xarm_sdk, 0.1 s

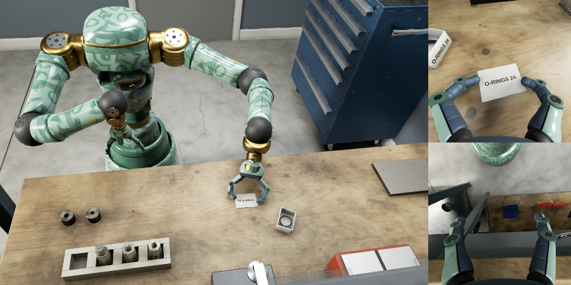R 358 6 869, 0 0 -100, 0 100 0, 83, tips 0 -50 96, 0 49 97. L 582 300 904, 75 -26 -61, -33 -94 0, 47, tips 0 30 88, 0 -27 86. Camera 987 134 1585, -66 13 -74, 15 99 4
right.set_servo_cartesian([357.9, 6.3, 869.4, -179.9, -0.1, 180.0])
right.set_gripper_position(850)
right.move_thumb(0.0, -49.5, 96.4)
right.move_index(0.0, 49.0, 96.9)
left.set_servo_cartesian([581.9, 299.9, 903.8, 179.7, -52.5, -19.0])
left.set_gripper_position(478)
left.move_thumb(0.0, 30.5, 88.0)
left.move_index(0.0, -27.2, 86.4)

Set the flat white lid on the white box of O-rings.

right.set_servo_cartesian([357.8, 6.3, 869.4, -179.9, 0.0, 180.0])
left.set_servo_cartesian([582.2, 299.2, 908.5, 180.0, -52.5, -19.2])
left.set_gripper_position(318)
left.move_thumb(0.0, 25.7, 86.8)
left.move_index(0.0, -18.5, 83.6)
